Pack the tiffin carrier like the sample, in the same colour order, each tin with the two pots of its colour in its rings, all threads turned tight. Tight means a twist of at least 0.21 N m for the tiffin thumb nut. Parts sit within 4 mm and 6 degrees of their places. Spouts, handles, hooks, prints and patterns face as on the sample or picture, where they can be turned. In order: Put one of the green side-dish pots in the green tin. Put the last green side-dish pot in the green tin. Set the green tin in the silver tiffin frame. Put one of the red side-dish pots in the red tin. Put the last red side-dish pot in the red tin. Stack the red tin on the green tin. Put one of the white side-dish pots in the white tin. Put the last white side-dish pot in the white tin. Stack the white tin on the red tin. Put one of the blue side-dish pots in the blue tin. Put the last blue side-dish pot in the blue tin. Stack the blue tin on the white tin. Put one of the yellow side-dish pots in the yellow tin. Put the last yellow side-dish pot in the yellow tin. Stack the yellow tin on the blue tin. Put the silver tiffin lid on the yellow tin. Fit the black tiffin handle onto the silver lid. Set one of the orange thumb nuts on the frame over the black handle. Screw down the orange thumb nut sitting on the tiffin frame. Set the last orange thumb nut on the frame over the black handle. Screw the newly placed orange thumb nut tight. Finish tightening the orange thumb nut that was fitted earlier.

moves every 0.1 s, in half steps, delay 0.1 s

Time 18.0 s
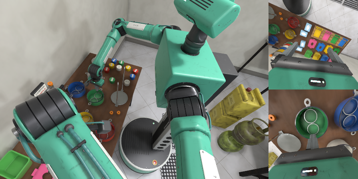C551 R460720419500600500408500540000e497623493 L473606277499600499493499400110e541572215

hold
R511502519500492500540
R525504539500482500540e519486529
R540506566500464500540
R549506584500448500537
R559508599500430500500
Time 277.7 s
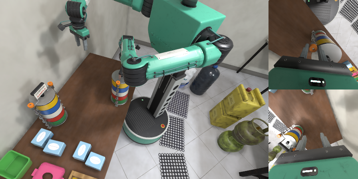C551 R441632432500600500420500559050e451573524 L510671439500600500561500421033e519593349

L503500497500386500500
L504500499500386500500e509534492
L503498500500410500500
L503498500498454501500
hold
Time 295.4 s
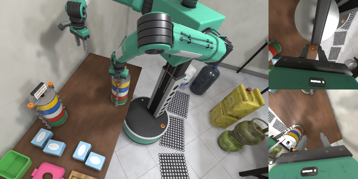C551 R441632432500600500420500559050e451573524 L500671399500600500597500475033e526547343

hold
L504498499500508500492
L504498499500516500500
L504500499500526500492
L504500499501540502500
L504500499501568502500
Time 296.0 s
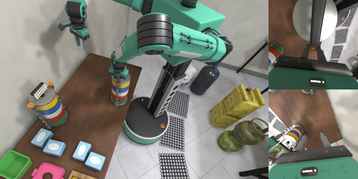C551 R441632432500600500420500559050e451573524 L500671399500600500592500462026e527548341

L504500499500592500500e501518486
L504500499500606500500
L504500499500610500500e501518486
L504500499501610502500
L504500499501610502500e501516486
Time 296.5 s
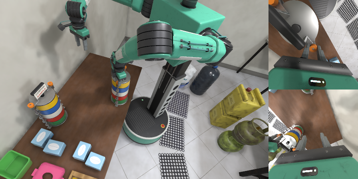C551 R441632432500600500420500559050e451574524 L500671399500600500532499405026e527551338

L504500499500610500500
L504500499500610500500e501516489
L504500499500610500500
L504500499500610500500e501514492
L504500499500610500500
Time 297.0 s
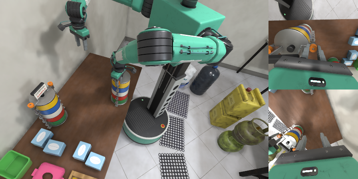C551 R441632432500600500420500559050e451573524 L500671399500600500439500421026e528554335

L504500499500610500500e501512492
L504500499500612500500
L504500499500612500500e500512494
L504500499500610500500
L504500499500610500500e500510494
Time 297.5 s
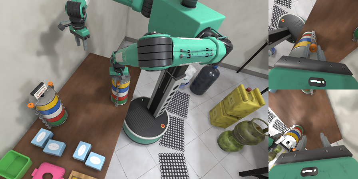C551 R441632432500600500420500559050e451573524 L500671399500600500400500507026e528557333

L504500499500612500500
L506500500500604500500e499510498
L506500500500568500500
hold
hold
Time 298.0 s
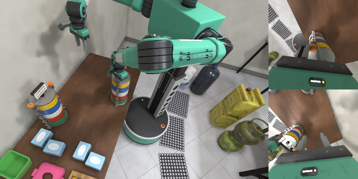C551 R441632432500600500420500559050e451573524 L500671399500600499434500575026e528558332

hold
L504500499502544499500
L504500499502580499500e500506497
L504500499500564500500
hold
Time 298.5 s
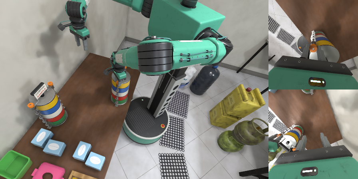C551 R441632432500600500420500559050e451573524 L500671399500600500463500593028e528558332

L504498499500506500500
hold
hold
L504498499500502500510
L504498499500502500506
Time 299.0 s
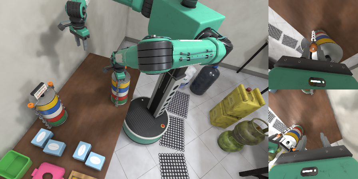C551 R441632432500600500420500559050e451573524 L500672399500600500468501595035e528558332

hold
hold
L503496500
L503478500
L503454500
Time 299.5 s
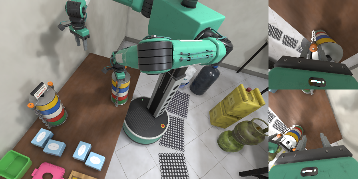C551 R441632432500600500420500559050e451573524 L500670399501600500468500595033e529557332

L502426499
L503406497e530444486
L504396499e534438485
L503396500e534444487
L503408500e531454487
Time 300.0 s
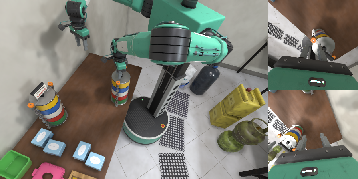C551 R441632432500600500420500559050e451573524 L500647399500600500468500595033e537543328

L502422499e527464488
L503442500e519476492
L503460500
L503480500
hold
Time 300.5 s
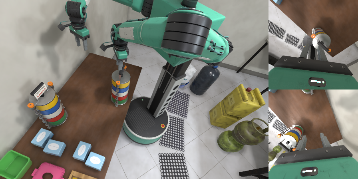C551 R441632432500600500420500559050e451573524 L500633399500600500468500595033e542536327

hold
L503500497
hold
hold
hold
hold
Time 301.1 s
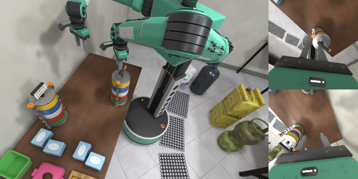C551 R441632432500600500420500559050e451573524 L500633399501600500468501595033e542536327

hold
hold
hold
hold
hold
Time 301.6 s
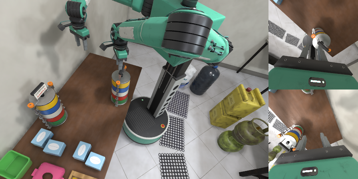C551 R441632432500600500420500559050e451573524 L500633399501600500468501595033e542536327

done
